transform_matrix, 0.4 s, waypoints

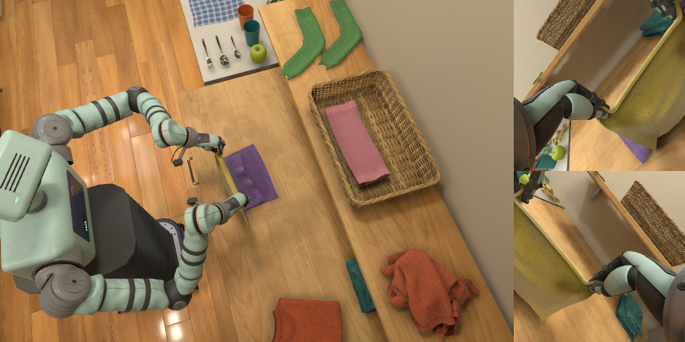R 560 -108 1036, 20 7 -98, 92 32 21, 0, tips 13 32 105, 18 40 105, 7 44 107. L 535 98 1027, 21 -2 -98, -97 9 -21, 0, tips 13 -37 105, 20 -46 107, 4 -43 106. Base. Camera 544 -453 2130, 8 37 -93, 96 -29 -4
right matrix: -0.325 0.924 0.200 0.560 0.946 0.317 0.072 -0.108 0.003 0.213 -0.977 1.036; gripper: 0.000; thumb: 0.013 0.032 0.105; index: 0.018 0.040 0.105; middle: 0.007 0.044 0.107
left matrix: -0.094 -0.974 0.206 0.535 -0.996 0.092 -0.020 0.098 0.000 -0.207 -0.978 1.027; gripper: 0.000; thumb: 0.013 -0.037 0.105; index: 0.020 -0.046 0.107; middle: 0.004 -0.043 0.106
base: 0.000 0.000 0.000

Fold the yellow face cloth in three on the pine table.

right matrix: -0.323 0.925 0.199 0.560 0.946 0.316 0.067 -0.110 -0.001 0.210 -0.978 1.036; thumb: 0.016 0.061 0.092; index: 0.015 0.023 0.096; middle: 0.004 0.033 0.100
left matrix: -0.092 -0.974 0.207 0.534 -0.996 0.090 -0.015 0.100 -0.004 -0.208 -0.978 1.027; thumb: 0.016 -0.064 0.092; index: 0.016 -0.027 0.097; middle: 0.004 -0.034 0.100
